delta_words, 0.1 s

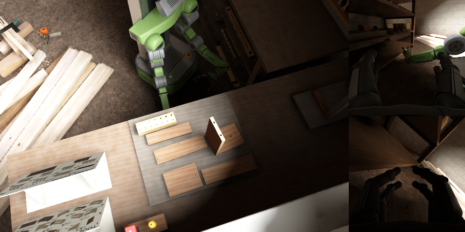R -255 2070 642, -68 9 -73, -60 -64 48, 24, tips 18 -20 147, 18 20 147, -18 20 147, -18 -20 147. L 173 1869 1023, -75 4 -66, -66 2 75, 126, tips 18 74 147, 18 -73 147, -18 -74 147, -18 74 146. Base. Camera 2208, -2 92 38, 100 2 0

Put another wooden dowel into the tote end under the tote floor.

R right 5 down 6 near 2 tipaway 6 ccw 9 tipleft 5t500500500i500500500m500500500r500500500 L right 0 tipaway 0t500500500i500501500m500501500r500500500 B500500500
